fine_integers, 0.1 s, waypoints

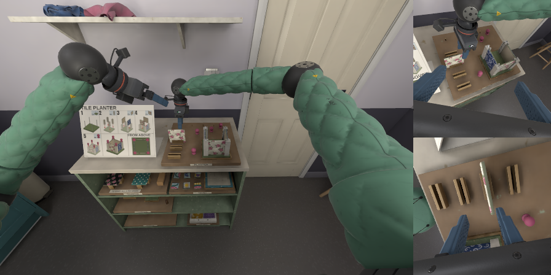R 874 -6 173, 1 10 -99, 99 -17 -1, 44. L 677 78 410, 53 -53 -66, -69 -72 2, 110. Base. Camera 151 -15 622, 78 -15 -61, -19 -98 0
87398,-617,17260,-23462,-19768,-1086,4424,67708,7839,41028,24195,-9592,10756,11000,0,0,0

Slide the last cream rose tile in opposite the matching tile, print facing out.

89645,2480,15825,-24017,-20242,44,4424,67682,7842,41050,24187,-9609,10775,11000,2,5,4
